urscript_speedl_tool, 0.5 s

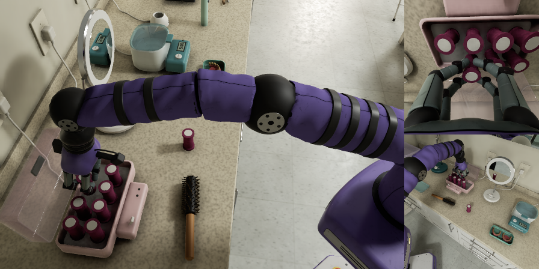R -262 702 415, -17 98 3, -14 1 -99, 5, tips 18 -10 145, 18 10 145, -18 10 145, -18 -10 145. Camera 806, 1 79 61, 100 -1 0

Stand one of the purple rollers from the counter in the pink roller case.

speedl(in_tool([0.009, 0.000, 0.052, 0.00, 0.02, 0.00]), a=5)
rq_move(251)
set_thumb([0.000, 0.000, 0.000])
set_index([0.000, 0.000, 0.000])
set_middle([0.000, 0.000, 0.000])
set_ring([0.000, 0.000, 0.000])
